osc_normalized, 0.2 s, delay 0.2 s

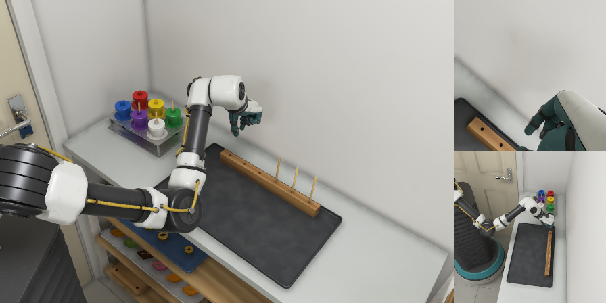R 533 -499 1045, 0 0 -100, 91 -42 0, 8, tips 15 31 124, 16 63 126, 6 44 74, -10 40 66, -21 40 59. Base. Camera -409 -551 1815, 74 6 -67, 13 -99 5

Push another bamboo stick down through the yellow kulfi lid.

[-0.090, -0.266, -0.027, -0.009, 0.008, -0.109, 0.83, 0.000, 0.000, 0.000, 0.000, 0.000, 0.000, 0.000, 0.000, 0.000, 0.000, 0.000, 0.000, 0.000, 0.000, 0.000, 0.000, 0.000, 0.000]
